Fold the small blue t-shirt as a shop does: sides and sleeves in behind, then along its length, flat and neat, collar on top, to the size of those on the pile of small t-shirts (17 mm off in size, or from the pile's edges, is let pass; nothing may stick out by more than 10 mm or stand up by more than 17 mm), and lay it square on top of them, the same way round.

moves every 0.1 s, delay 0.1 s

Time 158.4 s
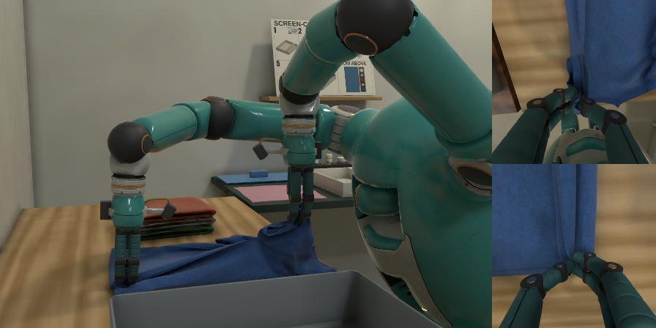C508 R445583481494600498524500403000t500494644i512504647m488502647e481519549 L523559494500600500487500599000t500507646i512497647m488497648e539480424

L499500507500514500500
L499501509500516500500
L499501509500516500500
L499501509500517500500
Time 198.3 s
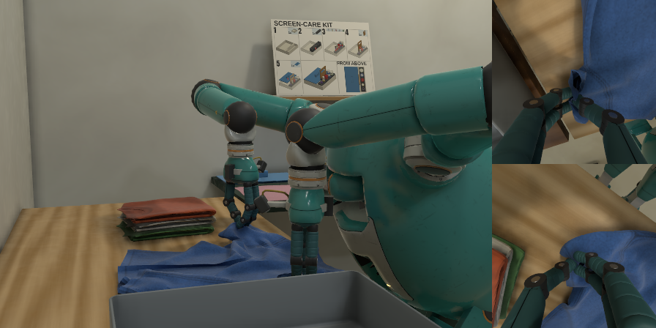C508 R495577554500600500575500434000t500495647i512507648m488506647e474508625 L523577462500600500518500598000t500505647i512493647m488493647e579503415

R498501504500506500500 L495501498
R498502505500506500500 L495501498
R498502504500506500500 L495502498
R499502503500506500500e502496503 L494503498
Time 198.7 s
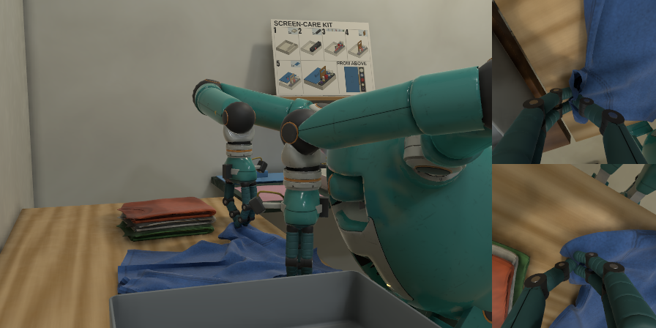C508 R495578556500600500569500427000t500495647i512507648m488506647e475509627 L521578461500600500518500598000t500505647i512493647m488493647e578504415

R499502503500506500500 L494503498
R499501502
hold
hold
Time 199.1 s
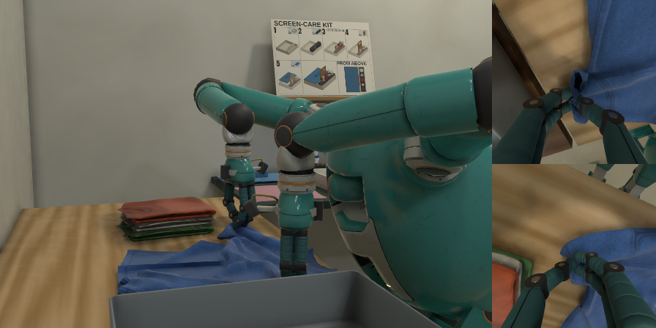C508 R494578557500600500564500423000t500495647i512507648m488506647e475508628 L520579460500600500518500598000t500505647i512493647m488493647e577504415

hold
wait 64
R501500502 L501500499
R501501505 L502500499
R501501506 L503501499
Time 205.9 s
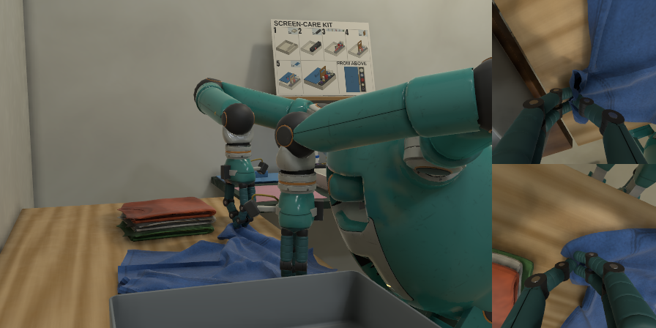C508 R495578558500600500564500423000t500496647i512507648m488506647e475508629 L520579460500600500518500598000t500505647i512493647m488493647e577504415

R502501506 L503501499
R502501506 L503501499
R502500506 L503501499
R501500505 L503501499
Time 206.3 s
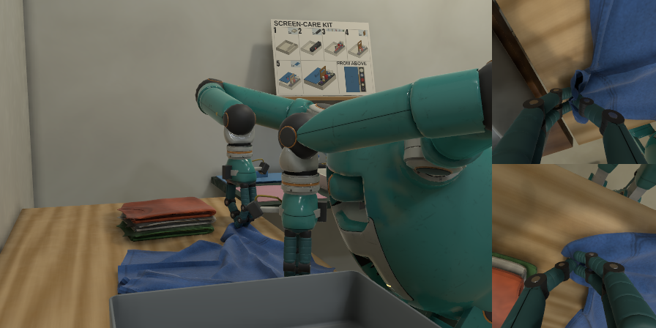C508 R495579560500600500564500423000t500496647i512507648m488506647e476508631 L521579460500600500518500598000t500505647i512493647m488493647e579504415

R501501505 L503500499
R502501506 L503500499
R502501506 L503501499
hold
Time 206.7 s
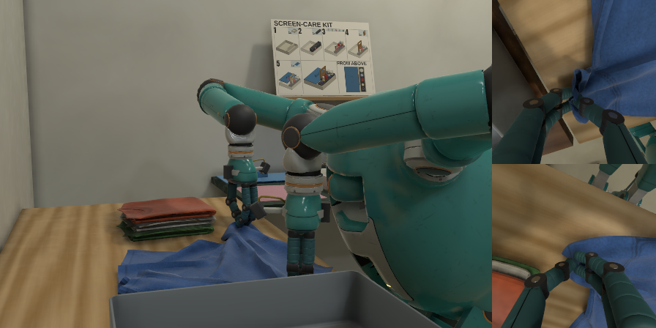C508 R496579563500600500564500423000t500496647i512507648m488506647e477508634 L523579459500600500518500598000t500505647i512493647m488493647e580504415

R500500501
L500500500
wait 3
R500503500 L500503500
R500507500 L500507500
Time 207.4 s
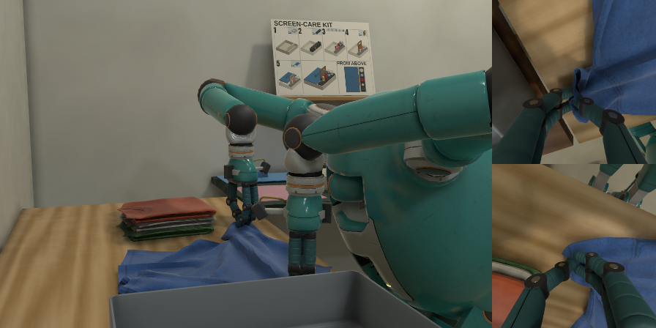C508 R496579563500600500564500423000t500496647i512507648m488506647e477508634 L523580459500600500518500598000t500505647i512493647m488493647e580505415

R500509499 L500508500
R500508499 L500508500
R500508500 L500508501e496498501
R500507500t500519490 L500508501
